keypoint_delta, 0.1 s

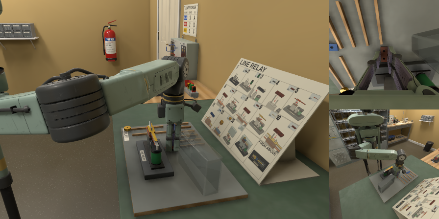R 30 385 675, 0 100 0, 11 0 -99, 17. Base. Camera 1266, 1 37 93, 100 -1 0

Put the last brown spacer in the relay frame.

R500486500501500491499500509
